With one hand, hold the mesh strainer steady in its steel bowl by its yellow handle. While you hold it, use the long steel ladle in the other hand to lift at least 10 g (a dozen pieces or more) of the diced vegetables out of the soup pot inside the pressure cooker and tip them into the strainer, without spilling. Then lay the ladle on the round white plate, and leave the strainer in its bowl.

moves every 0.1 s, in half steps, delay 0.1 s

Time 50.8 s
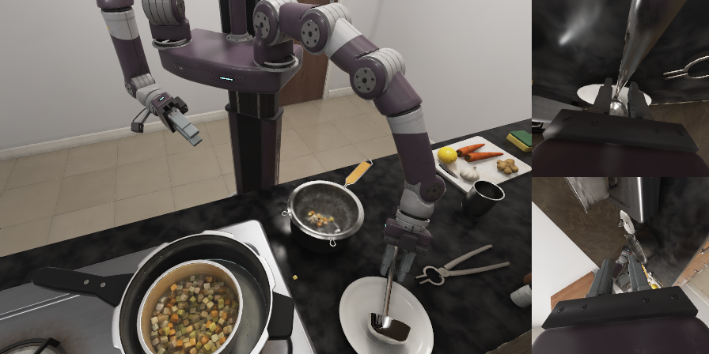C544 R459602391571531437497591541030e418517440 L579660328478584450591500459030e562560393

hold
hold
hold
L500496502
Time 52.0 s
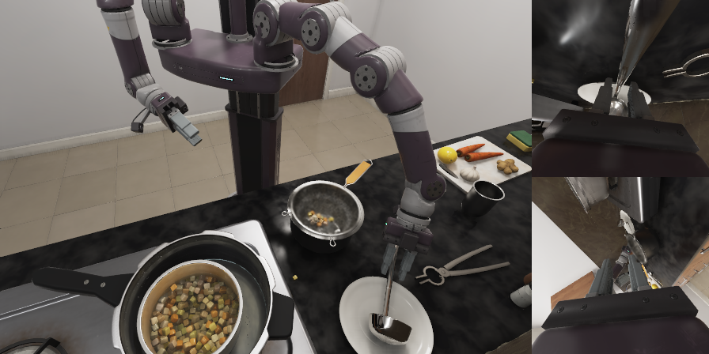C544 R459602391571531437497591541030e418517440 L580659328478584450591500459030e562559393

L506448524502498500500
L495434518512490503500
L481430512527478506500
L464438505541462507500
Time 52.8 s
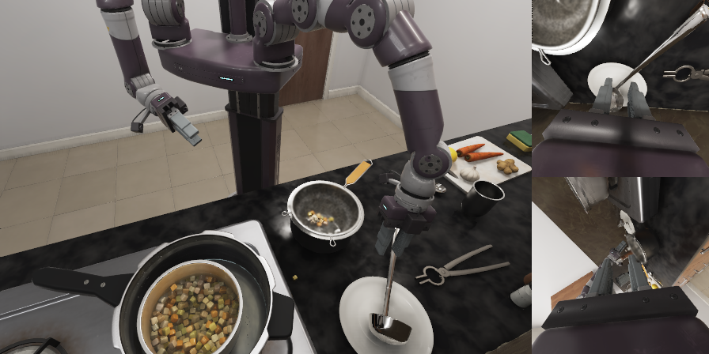C544 R459602390571531437497591541030e418517440 L570637332487596475599515505030e553532387

L429470487527430508500
L429474487525428506500
L429478487522428504500
L431482489520428502500
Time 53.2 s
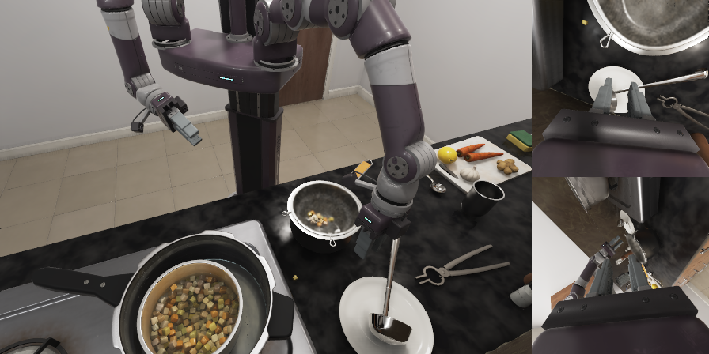C544 R459602391571531437497591541030e418517440 L555632329492599489581513557030e542527382

L433486493518426503500
L436494499514426503500
L438502503512426503500
L440510509510426501500
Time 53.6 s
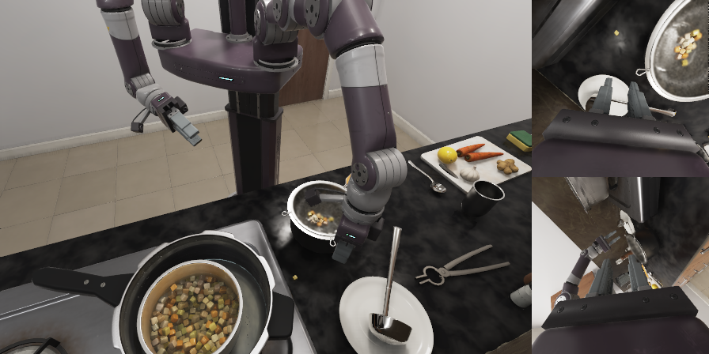C544 R459602391571531437497591541030e418517440 L541630327494600498539504592030e532526379

L443516510508426499500
L445524510506426500500
L449532512504426500500
L459540511504440500500
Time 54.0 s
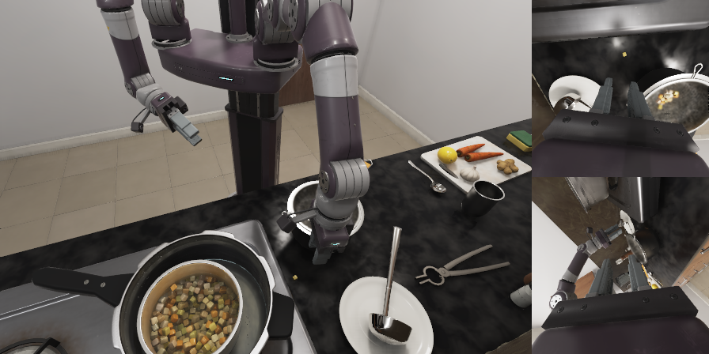C544 R459602391571531437497591541030e418517440 L529635329495600502485498599030e524527377

L471544510502456500500
L481536508500472500500
L490522505498484500500
L496508504
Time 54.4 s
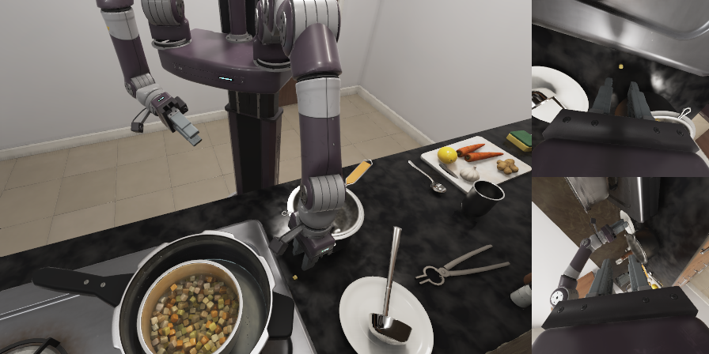C544 R459602391571531437497591541030e418517440 L524644330495600502456496590030e521533375

L498500504500498500500
L498496502
hold
L498498502
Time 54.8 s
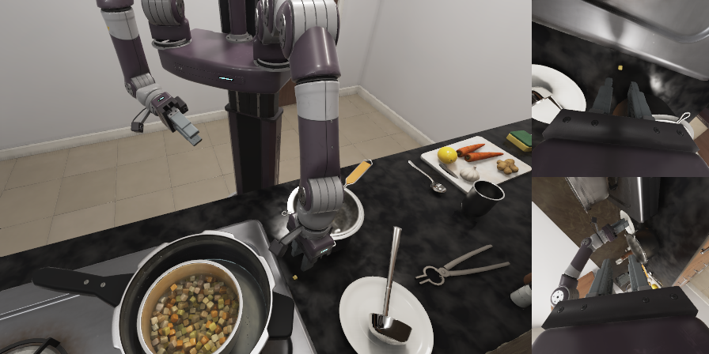C544 R459602391571531437497591541030e418517440 L523644331495600502454496589030e520534374

L496508502
L492520501498502502497
L490534499
L490544497
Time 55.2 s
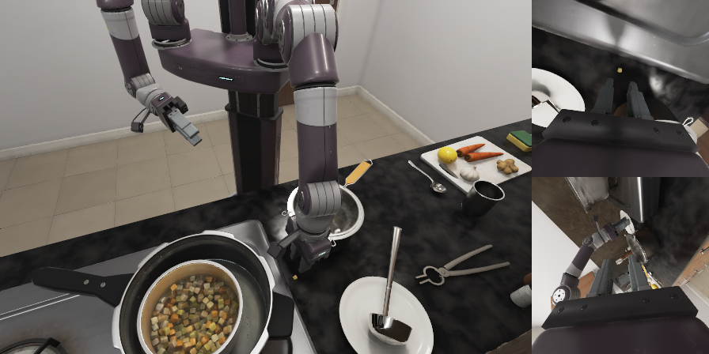C544 R459602391571531437497591541030e418517440 L522648330494600502455496589027e520536374

L490548499
L494546500
L496540502
L498534504
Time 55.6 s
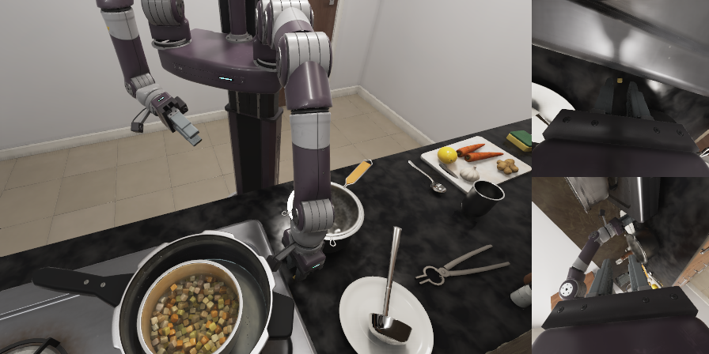C544 R459602391571531437497591541030e418517440 L521658330494600502455496589027e519546373

L498522502
L500512502
L500504502
hold
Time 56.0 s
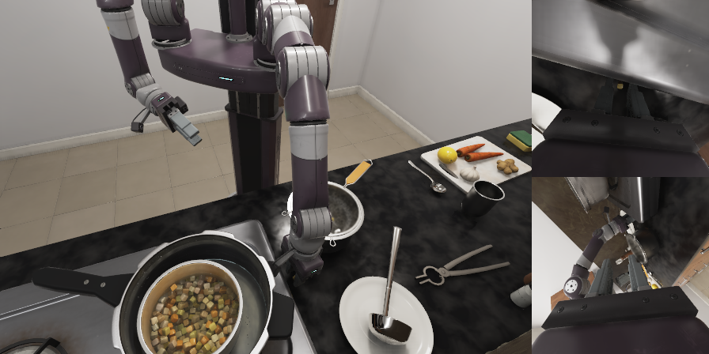C544 R459602391571531437497591541030e418517440 L521663330494600501455496589027e519551372

hold
hold
hold
L498500502
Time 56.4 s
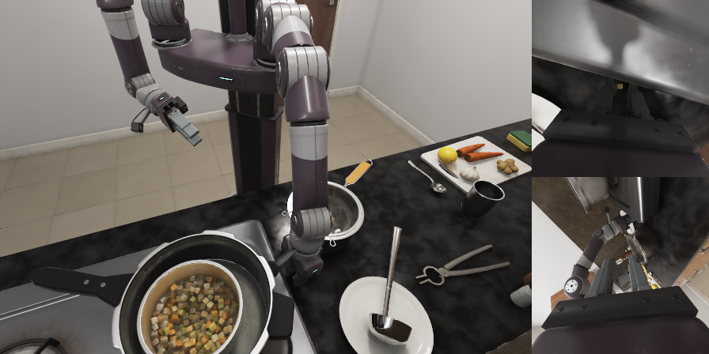C544 R459602391571531437497591541030e418517440 L521663330494600501455496589027e519551372

L498502502
L498502502
L500502502
L500504502
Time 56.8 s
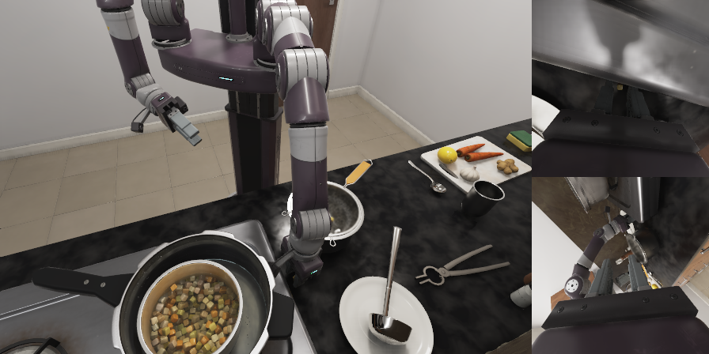C544 R459602391571531437497591541030e418517440 L521664330494600501455496589027e519552372

L500504502
L498502502
L498502504
L498504504
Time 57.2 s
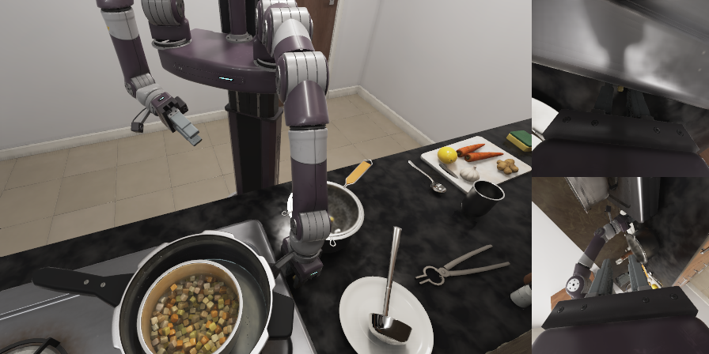C544 R459602391571531437497591541030e418517440 L521666329494600501455496589027e519554372

L500504502
L500502502
L500498502
hold
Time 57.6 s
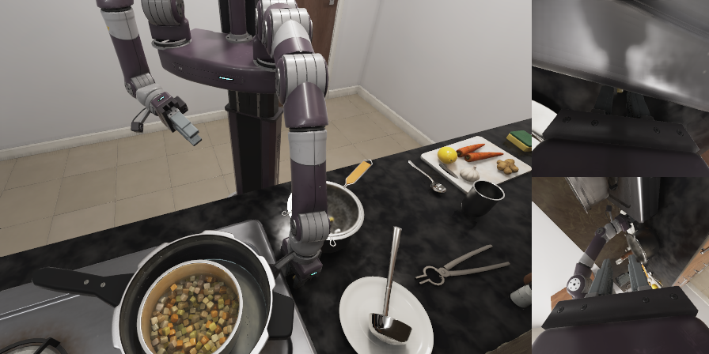C544 R459602391571531437497591540030e418517440 L521666330494600501455496589027e519555373

hold
hold
hold
hold
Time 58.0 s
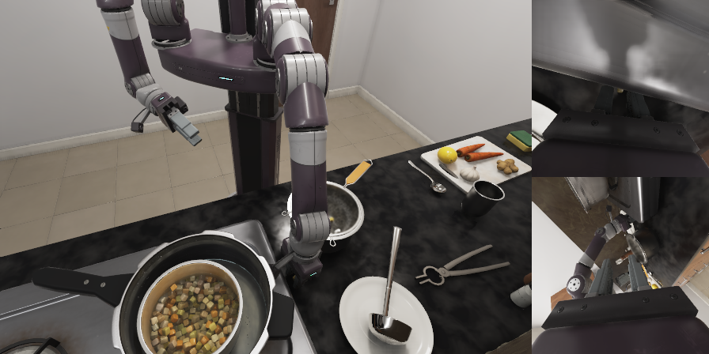C544 R459602391571531437497591541030e418517440 L521666330494600501455496589027e519555373

L498496502
L498494502500500500497
hold
L500496504500500500497
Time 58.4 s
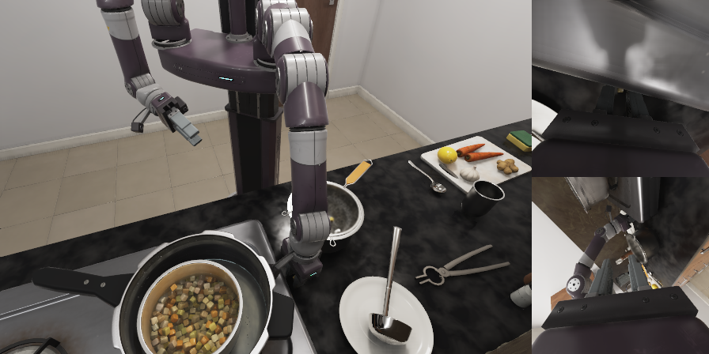C544 R459602391571531437497591541030e418517440 L521666329494600501455496589024e519554373

hold
L498498502500500500497
L498498502
L500498502500500500497
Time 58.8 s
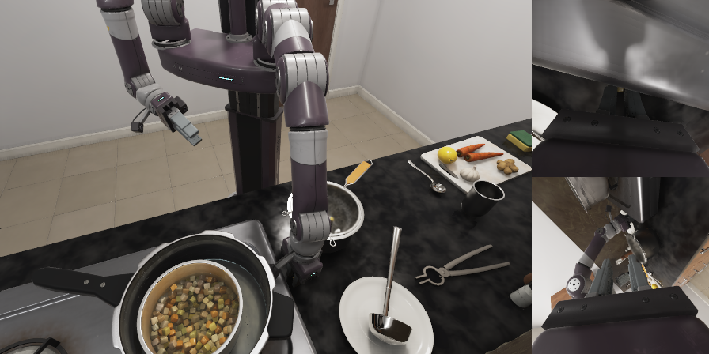C544 R459602391571531437497591541030e418517440 L521666329494600502455496589018e519554372

hold
L498496504500500500497
L498496504
L498498502500500500497
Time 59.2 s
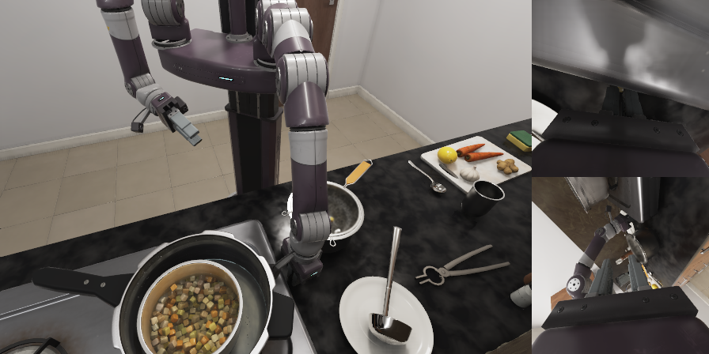C544 R459602391571531437497591541030e418517440 L521666330494600502455496589012e519554373

hold
L500496502500500500497
hold
hold
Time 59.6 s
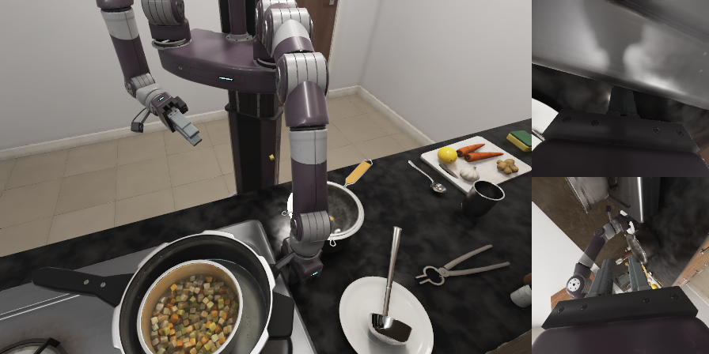C544 R459602391571531437497591541030e418517440 L521666329494600502455496589000e519554372

L498498502
hold
hold
hold
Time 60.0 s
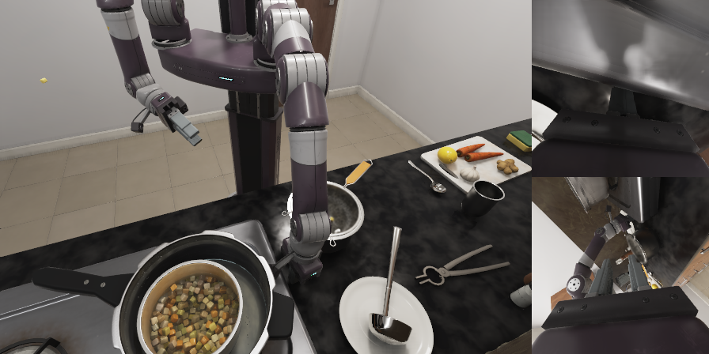C544 R459602391571531437497591541030e418517440 L521666330494600502455496589000e519554372

hold
hold
hold
hold
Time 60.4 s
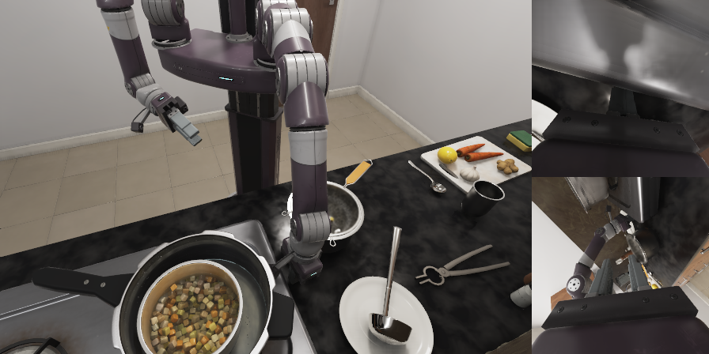C544 R459602391571531437497591541030e418517440 L521666330494600502455496589000e519554372

hold
hold
hold
hold
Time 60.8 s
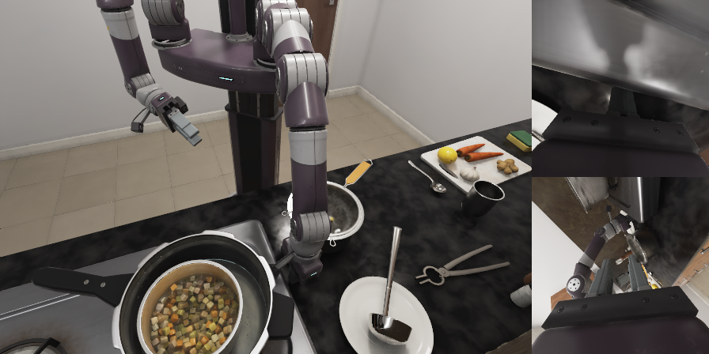C544 R459602391571531437497591541030e418517440 L521666330494600502455496589000e519554372

hold
hold
hold
hold
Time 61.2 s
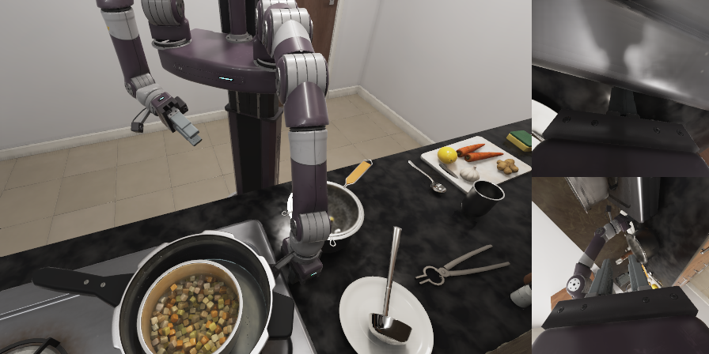C544 R459602391571531437497591541030e418517440 L521666330494600502455496589000e519554372

hold
hold
hold
hold
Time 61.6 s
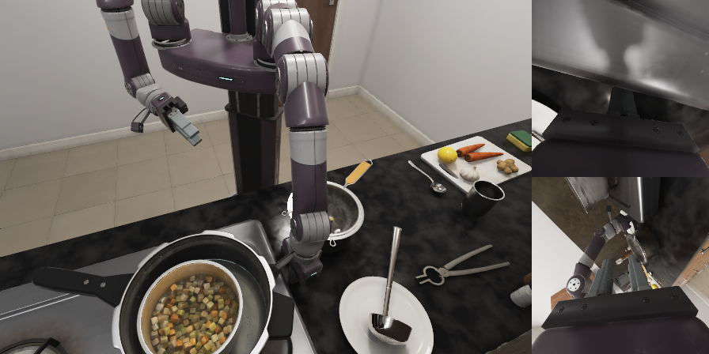C544 R459602391571531437497591541030e418517440 L521666330494600502455496589000e519554372

hold
hold
hold
hold
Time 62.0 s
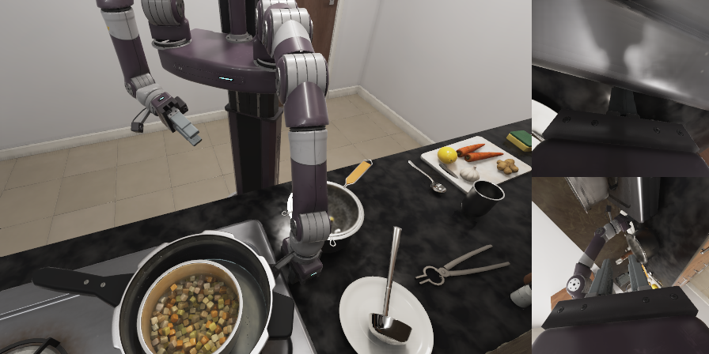C544 R459602391571531437497591541030e418517440 L521666330494600502455496589000e519554372

L500492504
L500484504
L500472502
L500462502
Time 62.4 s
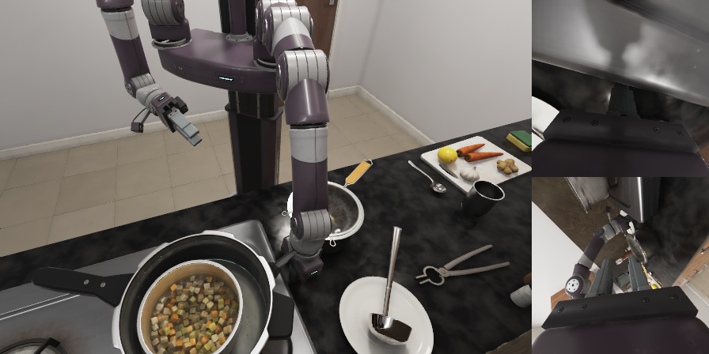C544 R459602391571531437497591541030e418517440 L521665330494600502455496589000e519553372

L500456504
L500454504
L504454504
L506456506
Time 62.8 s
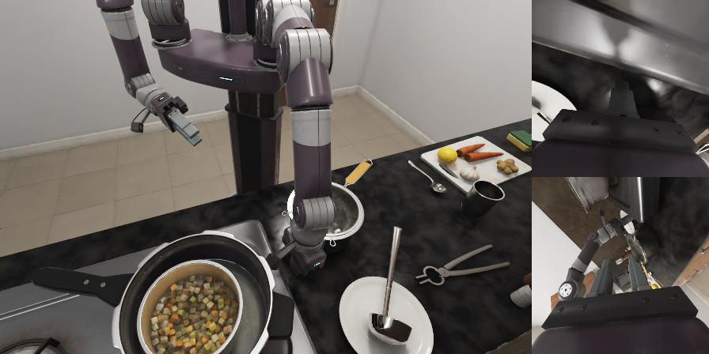C544 R459602391571531437497591541030e418517440 L521655330494600501455496589000e519544373

L506466506500500500500
L504478506
L502488504
hold
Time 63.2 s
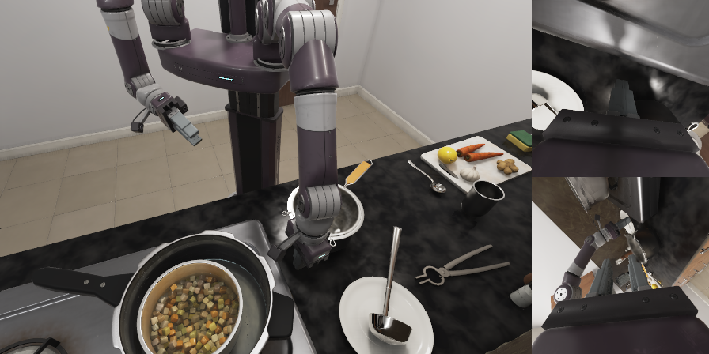C544 R459602391571531437497591541030e418517440 L523649330494600501455496589000e520538374

hold
hold
L500488504
L502478504
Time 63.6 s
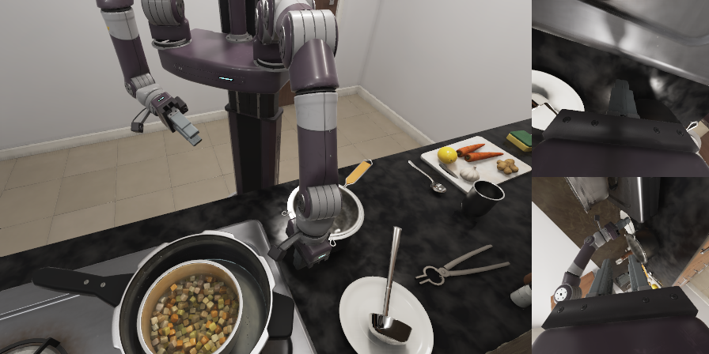C544 R459602391571531437497591541030e418517440 L523649330494600502455496589000e520538374

L504464504
L506450506
L511438507
L517432509
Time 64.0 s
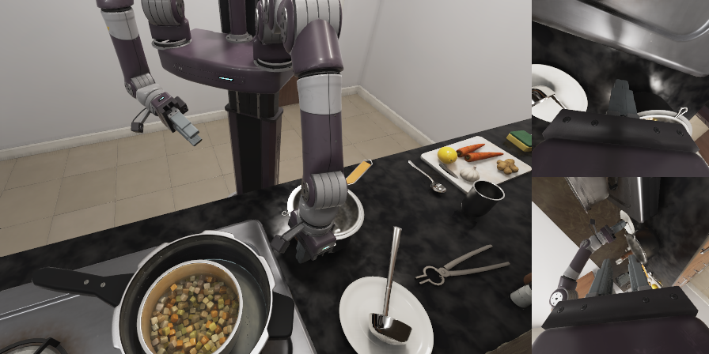C544 R459602391571531437497591541030e418517440 L524640331494600501455496589000e521531375

L521430510
L523434512
L523440514
L525446512
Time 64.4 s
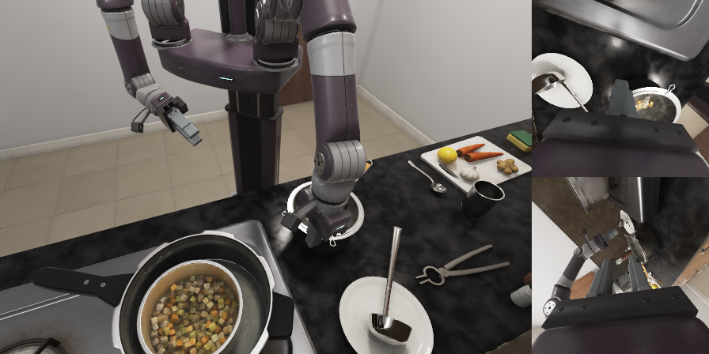C544 R459602391571531437497591541030e418517440 L529626332494600501455496589000e523520379

L519460511
L513472507
L506486506
L502494504
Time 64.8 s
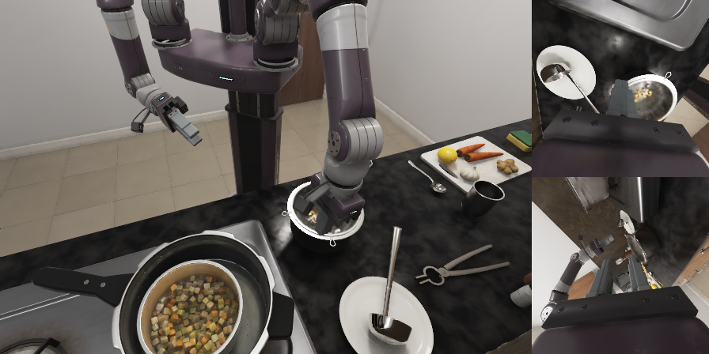C544 R459602391571531437497591541030e418517440 L532619334494600501455496589000e525514383

hold
hold
L492482501498498500500
L484464495494494504500
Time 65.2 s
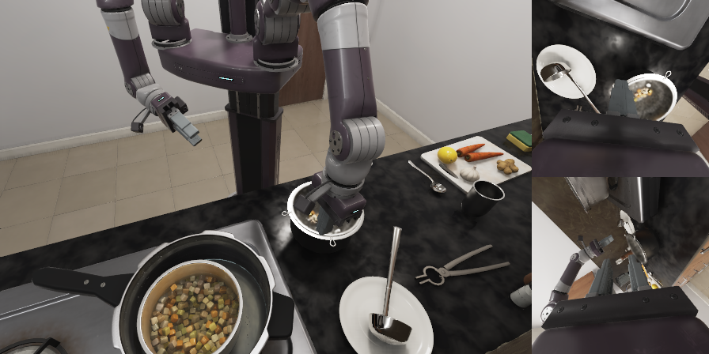C544 R459602391571531437497591541030e418517440 L532619334494600501455496589000e525514383

L471444488491490509500
L459430483489488511500
L444424474487484513500
L429428465483480517500
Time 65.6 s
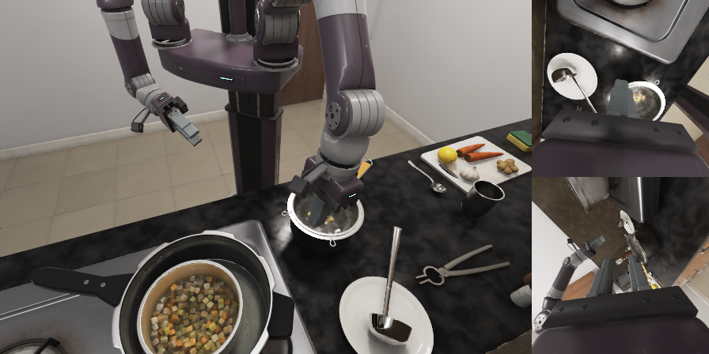C544 R459602391571531437497591541030e418517440 L526606330488599493448499586000e523506387

L416444456481478519500
L406458449480478522500
L399466444478476524500
L399474444480476522500
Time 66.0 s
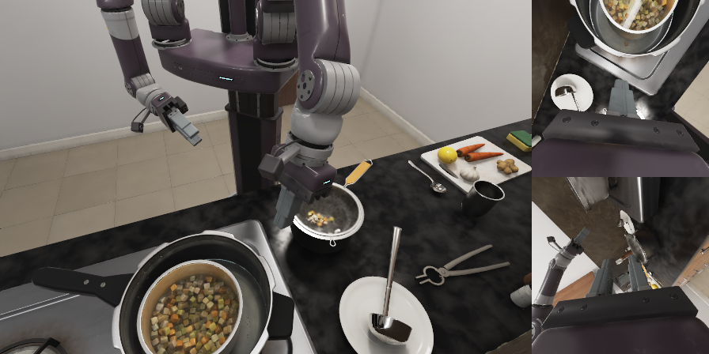C544 R459602391571531437497591541030e418517440 L507596320477595477435502576000e517501390

L401484443479478520500
L403492441479480520500
L411510443481482519500
L422528448483482517500
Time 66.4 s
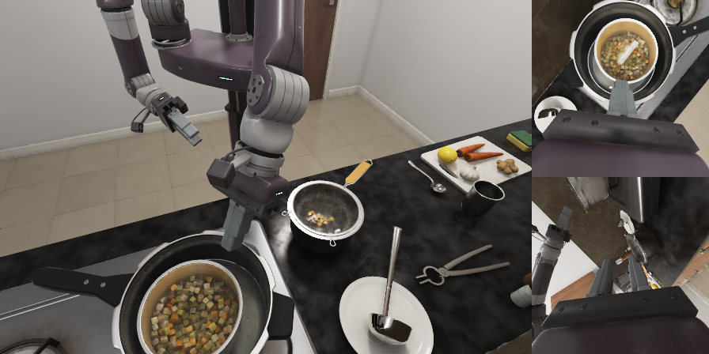C544 R459602391571531437497591541030e419517440 L487593307470587460423502564000e508503388

L436540453487486513500
L451544458491490509500
L465546465492494507500
L474546472494496504500
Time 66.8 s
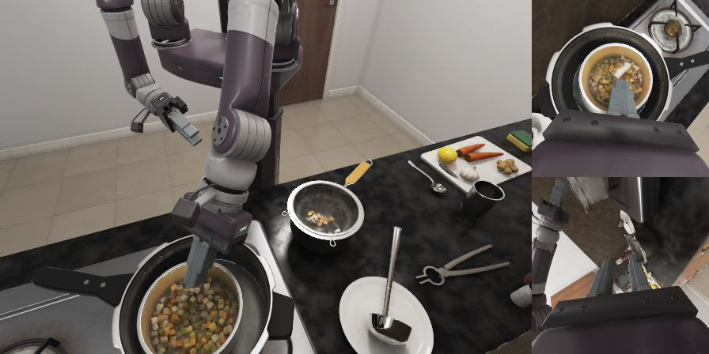C544 R459602391571531437497591541030e419517440 L474603297467581451417500556000e502513382

L482544477
L489538483
L493528490496500500500
L496518496
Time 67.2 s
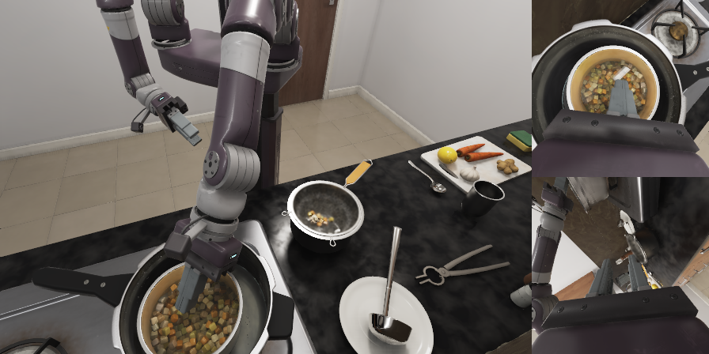C544 R459602391571531437497591541030e419516440 L471612292467580450416500555000e499524377

hold
L498500502
hold
hold
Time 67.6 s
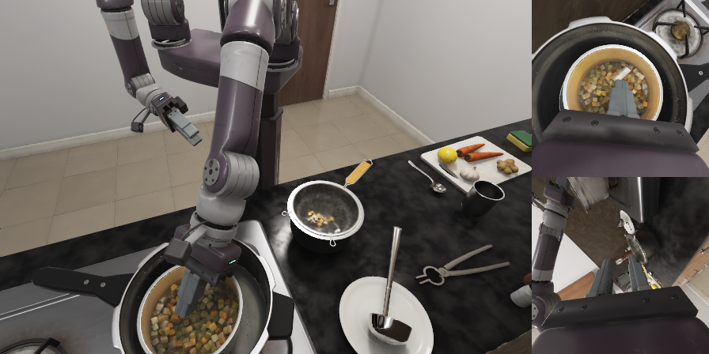C544 R459602391571531437497591541030e419517440 L471614291467579449416500555000e499527377

L500498502500500500512
hold
hold
hold
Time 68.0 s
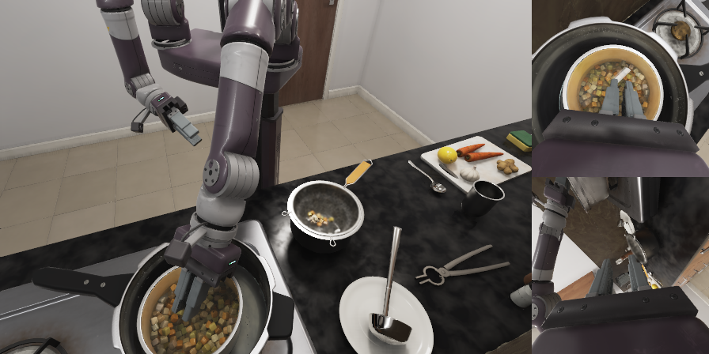C544 R459602391571531437497591541030e419517440 L471614291467579449416500555012e499527377

L498498504500500500516
hold
hold
L500496504
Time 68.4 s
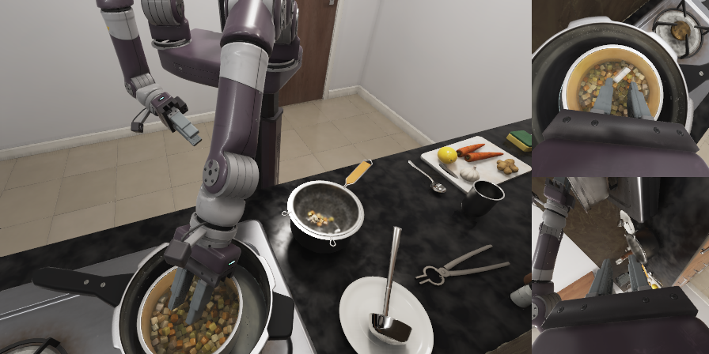C544 R459602391571531437497591541030e419517440 L471614291467579449416500555028e499527377

hold
hold
hold
L500488506
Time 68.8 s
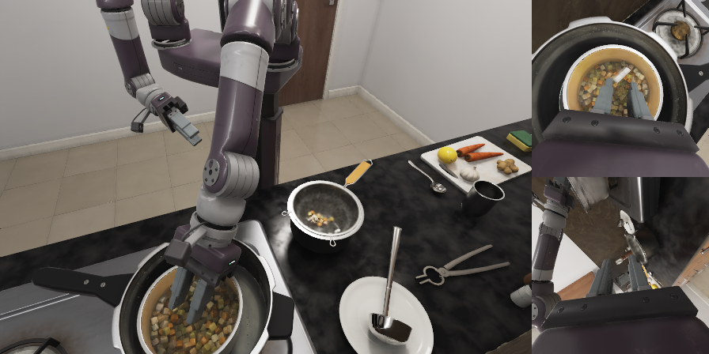C544 R459602391571531437497591541030e419517440 L471614291467579449416500555028e499527377

L503474510
L507456517
L514442527500500500503
L523434536
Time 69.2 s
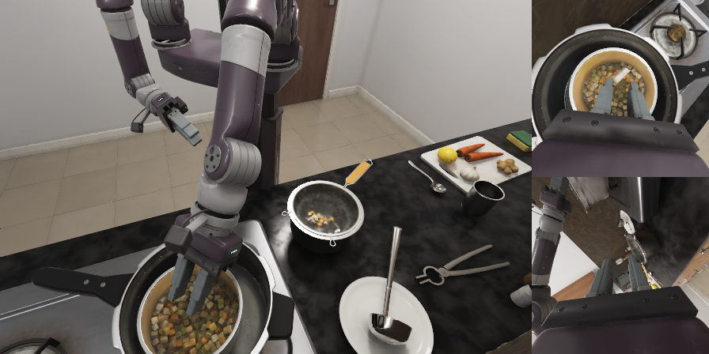C544 R459602391571531437497591541030e419517440 L472607293467579449416500555028e499522378

L532432546498498500507
L542432555494496504500
L551438564490494507508
L564448573489492507500
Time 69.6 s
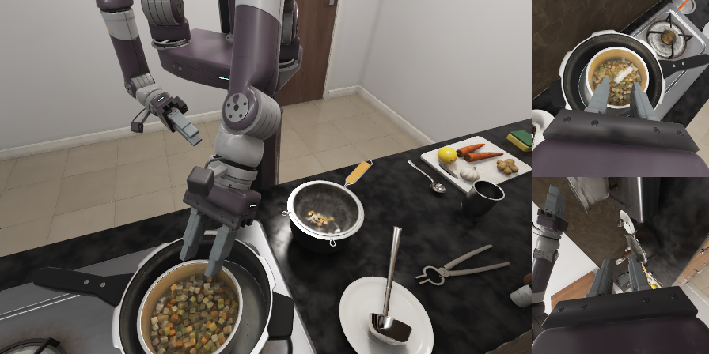C544 R459602391571531437497591541030e419517440 L479593302466576445415500553046e504507387

L570456579489492507507
L571468583490494507500
L571478583492494505505
L566484579494496502500e529474562
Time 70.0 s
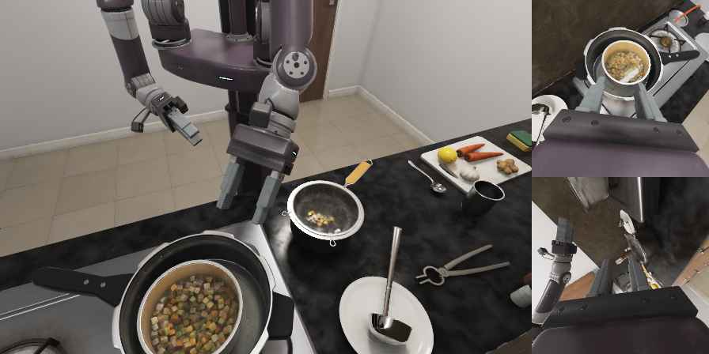C544 R459602391571531437497591540030e418517440 L493585317466570437413500549053e511497404

L560490572496496502500e526476550
L544494555
L529498538
L516500521
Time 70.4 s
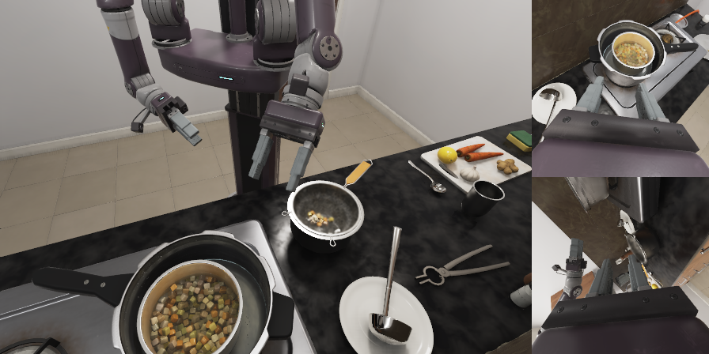C544 R459602391571531437497591541030e418517440 L506582332466567434411500546058e517492416

L505500510500500500503
hold
hold
hold
